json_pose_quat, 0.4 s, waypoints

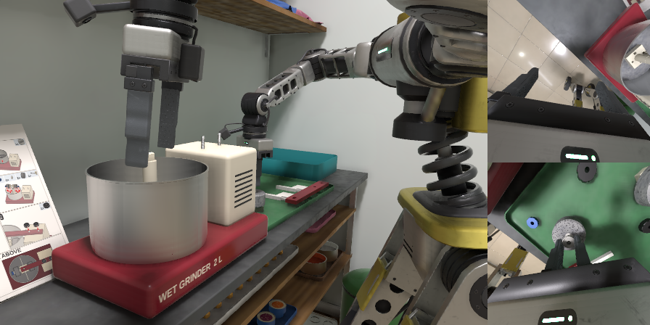R 369 -268 93, 0 0 -100, 64 -77 0, 21. L 421 331 280, 10 1 -100, 10 -100 0, 110. Base. Camera 266 736 348, 13 -97 -20, -99 -13 3
{"right": {"position": [0.369, -0.268, 0.093], "rotation": [0.000, 0.940, 0.342, 0.000], "gripper": 0.021}, "left": {"position": [0.421, 0.331, 0.280], "rotation": [0.004, -0.998, -0.048, -0.049], "gripper": 0.110}, "base": [0.000, 0.000, 0.000]}

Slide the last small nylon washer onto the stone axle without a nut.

{"right": {"position": [0.369, -0.268, 0.076], "rotation": [-0.001, 0.940, 0.342, 0.000], "gripper": 0.000}}
